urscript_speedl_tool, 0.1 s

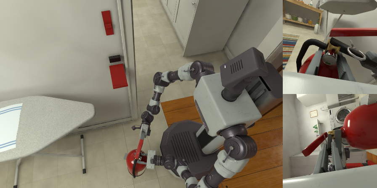R -13 1195 303, -22 -13 -97, -8 99 -11, 11. L -53 1223 238, -99 8 13, 12 -4 99, 37. Camera 1863, 0 86 51, 100 0 0

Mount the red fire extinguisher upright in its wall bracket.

speedl(in_tool([0.000, -0.091, 0.006, 0.00, 0.00, 0.00]), a=5) # right
rq_move(254) # right
speedl(in_tool([0.089, -0.001, -0.005, 0.00, 0.00, 0.00]), a=5) # left
rq_move(254) # left
